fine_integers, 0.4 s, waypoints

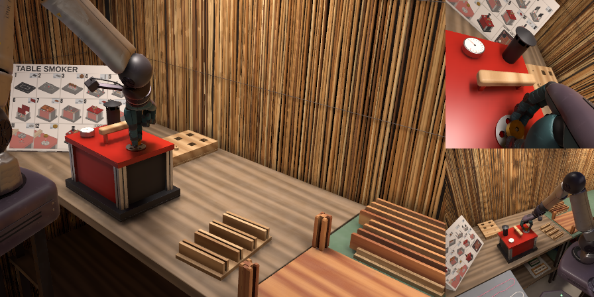R 497 -26 188, 0 0 -100, 86 51 0, 20, tips 15 27 124, 23 61 125, 6 62 125, -10 41 57, -22 41 52. Base. Camera -473 -705 654, 84 37 -39, 41 -91 2
49691,-2593,18773,-15549,-27236,8,1966,1519,2653,12440,2338,6061,12497,606,6177,12515,-1017,4126,5699,-2166,4109,5157,0,0,0

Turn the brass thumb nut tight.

49522,-2715,18701,-26248,-17236,-17,498,1620,4133,12052,2243,5579,12307,566,5600,12229,-1033,4370,5545,-2139,4140,5104,26,6,-1
